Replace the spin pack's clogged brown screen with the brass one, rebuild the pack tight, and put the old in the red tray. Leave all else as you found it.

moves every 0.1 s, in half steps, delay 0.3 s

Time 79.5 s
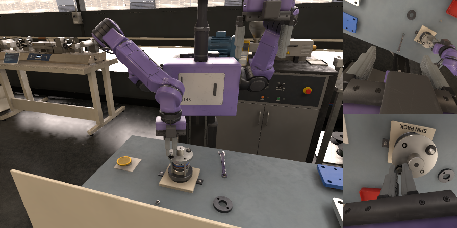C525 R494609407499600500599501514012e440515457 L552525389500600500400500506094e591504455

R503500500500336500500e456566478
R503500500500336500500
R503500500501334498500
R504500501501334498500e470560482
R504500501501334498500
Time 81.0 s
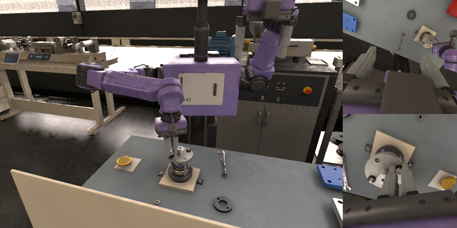C525 R495609406500600500407500464012e421549447 L552525389500600500400500506094e591504455

R500500503501338498500
R500500503500360500500e498562493
R500500500500408500500
R500500500500454500500
hold
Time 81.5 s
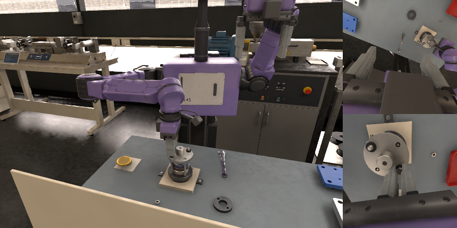C525 R495608406500600500490500401012e420559445 L552525389500600500400500506094e591504455

R500500500500496500500
hold
hold
R500500500500500500510
R500500500500500500507
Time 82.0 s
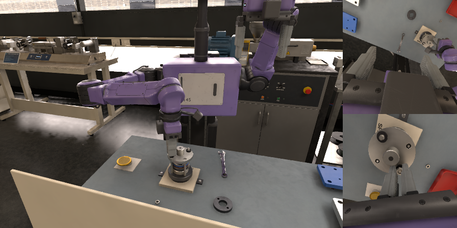C525 R495608406500600500520500402012e421564444 L552525389500600500400500506094e591504455

hold
hold
R500498500500502500500
R502488501500520500500
R502476501500544500500
R502472501500584500500e499460504
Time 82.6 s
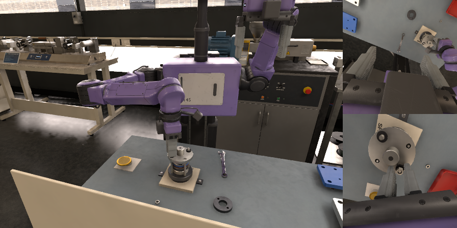C525 R495608406500600500520500402019e421564444 L552525389500600500400500506094e590504455

R500476500500620500500e499452507
R500486500500644500500e501448508
R500492500500656500500e502446510
R500496500500658500500e501450511
R500498500500660500500
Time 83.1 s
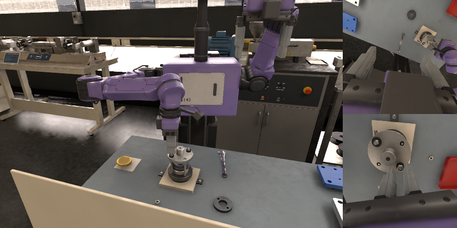C525 R495605406500600500485500401019e421559445 L552525389500600500400500506094e591504455

R500500500500660500500
R500500500500660500500e508448512
R500500500500660500500
R500500500500660500500e509452514
R500500500500660500500
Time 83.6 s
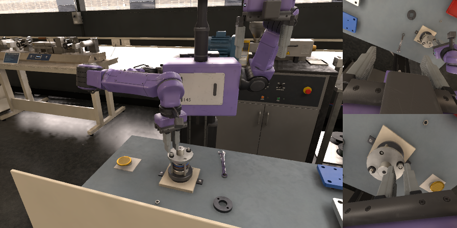C525 R495604406500600500403500476019e422547447 L552525389500600500400500506094e591504455

R499498502500660500500e514452515
R500498500500658500500
R500498500500658500500
R500500500500660500500e525446517
R500500500500660500500
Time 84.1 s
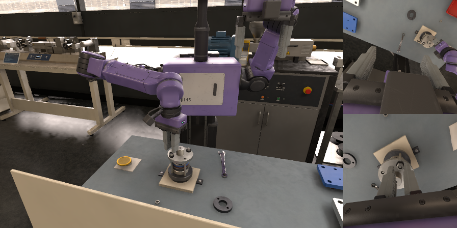C525 R495604406500600500426500567019e423539450 L552525389500600500400500506094e591504455

R500500500500660500500e531446519
R500498500500660500500
R500498500500660500500e540442521
R500498500500660500500
R500500500500660500500
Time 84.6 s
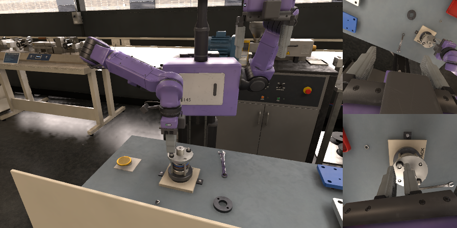C525 R495604406500600500524500597019e428528453 L552525389500600500400500506094e591504455

R500500500500660500500e556442527
R500500500500660500500
R500498500500660500500
R500502500500658500500e572452530
R498506499500658500500
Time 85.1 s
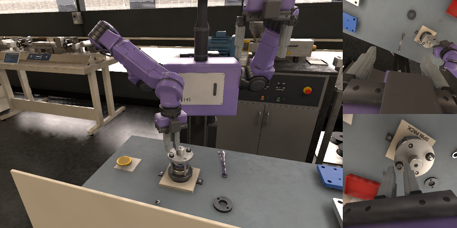C525 R495604406500600500599500513019e440514459 L552525389500600500400500506094e591504455

R500518500500660500500
R498528499500658500500e585470518
R498526499500620500500
hold
R500506500498528499500
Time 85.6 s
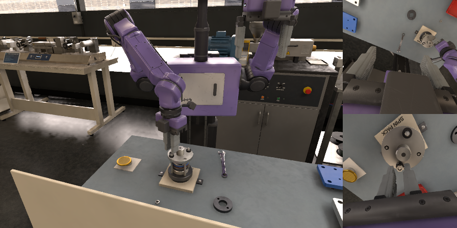C525 R495605407500600500567500426019e452506464 L552525389500600500400500506094e590504455

hold
hold
hold
R500500500500500500481
hold
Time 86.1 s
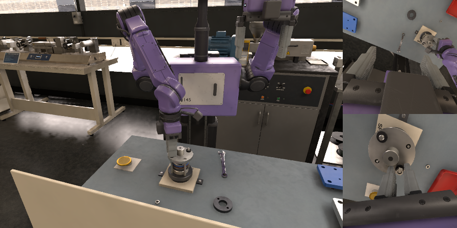C525 R495609406500600500520500402019e460504465 L552525389500600500400500506094e591504455

hold
hold
R500500500500478500500
R500500500500432500500
R500500500500386500500e437524477
R500500500500356500500
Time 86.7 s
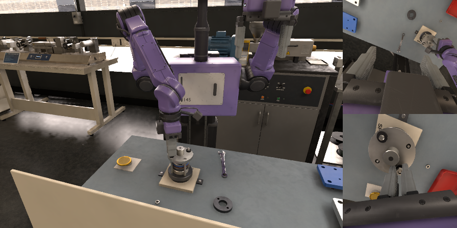C525 R495609406500600500520500402012e460504465 L552525389500600500400500506094e591504455

R500500500500346500500e416544469
R500500500500342500500
R500500500500342500500e420554467
R500500500500340500500
R501500498500340500500e431560469
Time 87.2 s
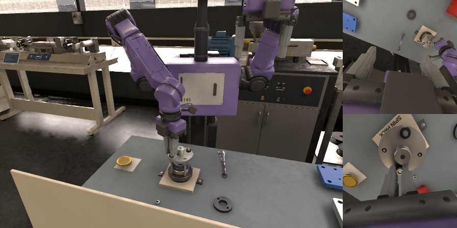C525 R495608407500600500577500436012e450508461 L552525389500600500400500506094e591504455

R503500500501340498500
R503500500501342498500e444564476
R503500500501342498500
R503500500501342498500e455562479
R503500500500340500500
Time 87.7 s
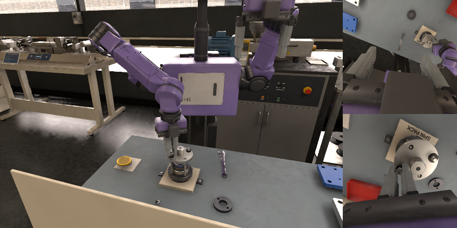C525 R494608407499600500588500548012e434521455 L552525389500600500400500507094e591504455

R503500500500340500500e465562480
R504500501501340498500
R504500501501340498500
R504500501501340498500e476556485
R503500503501340498500
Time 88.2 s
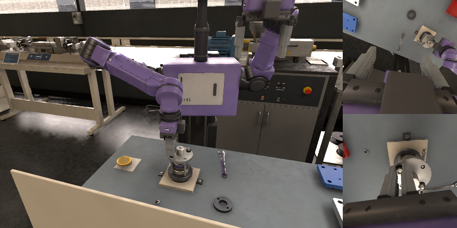C525 R494608406499600500510500600012e428530452 L552525389500600500400500506094e591504455

R503500503501340498500e479556487
R503500503501342498500
R503500503501342498500e488556487
R503500503501340498500
R503500503501340498500
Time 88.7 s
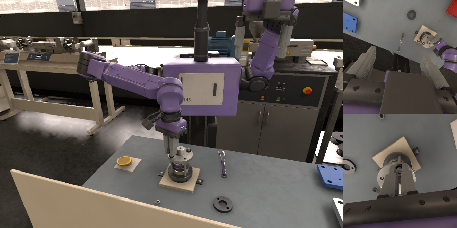C525 R494608406499600500417500555012e423541449 L552525389500600500400500506094e591504455

R503500503501340498500e494552489
R502500504501340498500
R500500503501340498500
R500500503500340500500e495550493
R500500503500350500500
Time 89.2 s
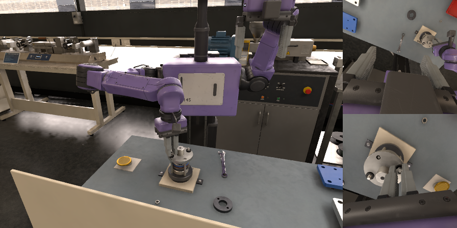C525 R495608406500600500412500453012e421551446 L552525389500600500400500506094e591504455

R500500503500368500500e502550491
R502500504500388500500e509590489
R502500501500404500500e520632486
R502498501501432498500e523624488
R502494501
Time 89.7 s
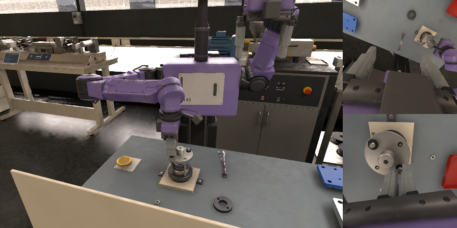C525 R495608406500600500504500400012e421563444 L552525389500600500400500506094e591504455

hold
hold
hold
hold
R500486500500502500500
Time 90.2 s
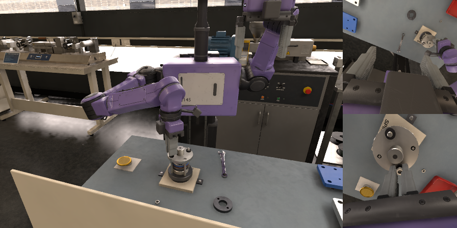C525 R495607407500600500540500408012e424578443 L552525389500600500400500506094e591504455

R496472505500510500500
R480464520500534500500
R460468542500564500500
R437480567500596500500e431454562
R422492583500620500500e412456586
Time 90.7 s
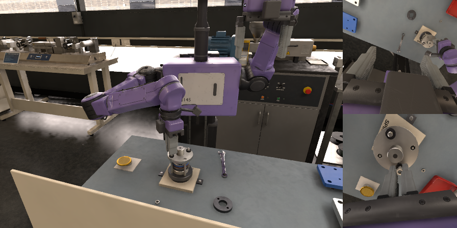C525 R495606407500600500539500408012e424577443 L552525389500600500400500506094e591504455

R417506590502634501500e413466600
R420522587502640501500e422472605
R432548576503632500500e433492601
R443574562503622500500e450506594
R462602544501606498500e467524572
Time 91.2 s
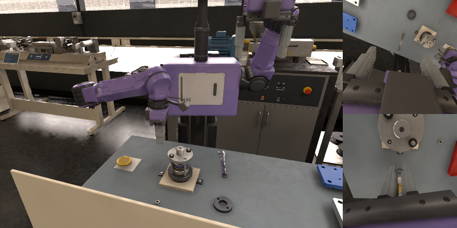C525 R484602418500600499479499402012e411568455 L552525389500600500400500506094e591504455

R478618526500590500500e482534545
R491622513500574500500
R498616506500562500500
R499594502500550500500
R500574500499536502500
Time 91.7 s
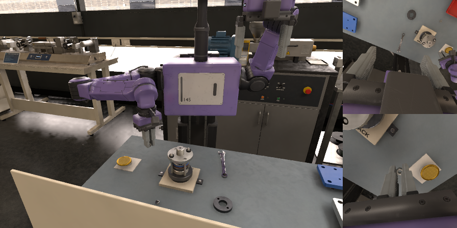C525 R473617430500600500415500448012e401569471 L552525389500600500400500506094e591504455

R500552500499522502500
R500538500
R500522500
R500512500
hold
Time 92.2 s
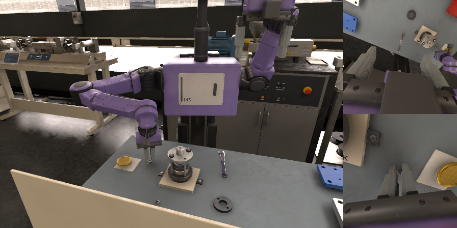C525 R473636430500600500402500480012e401575472 L552525389500600500400500506094e591504455

hold
hold
R500500500500500500534
hold
hold
hold
